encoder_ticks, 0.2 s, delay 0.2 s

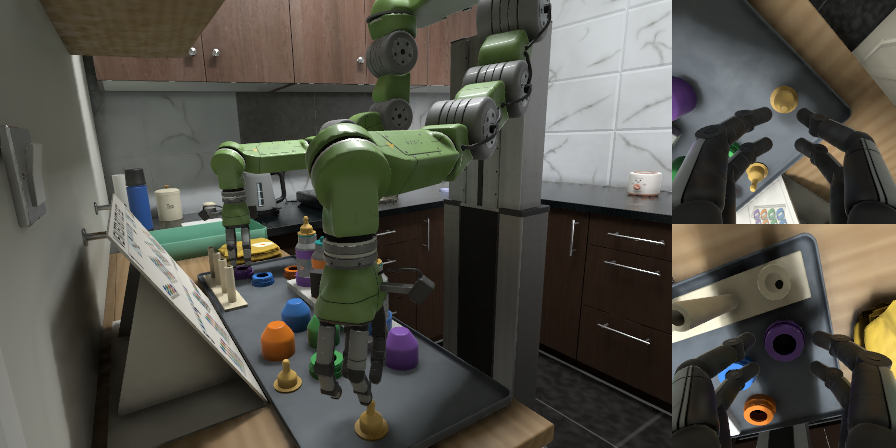R joints 3 3 58 28 146 108 -111, 560 -225 54, 0 0 -100, -29 -96 0, 57, tips 18 -37 147, 18 36 146, -18 36 146, -18 -36 147. L joints 21 30 26 35 35 -110 -126, 594 399 68, 0 0 -100, 77 64 0, 24, tips 18 20 146, 18 -20 146, -18 -20 146, -18 20 146. Torso joints 840. Base. Camera 804 759 354, -46 -86 -22, -87 48 -5
2086,2087,2706,2364,3704,3278,786,57,18,-37,147,18,36,146,-18,36,146,-18,-36,147,2292,2386,2341,2447,2450,801,611,24,18,20,146,18,-20,146,-18,-20,146,-18,20,146,840,0,0,2048

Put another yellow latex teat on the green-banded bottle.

2086,2080,2734,2339,3705,3275,788,57,18,-37,147,18,36,146,-18,36,146,-18,-36,146,2291,2416,2298,2412,2419,865,581,18,18,16,146,18,-15,146,-18,-16,146,-18,16,146,835,0,0,2048
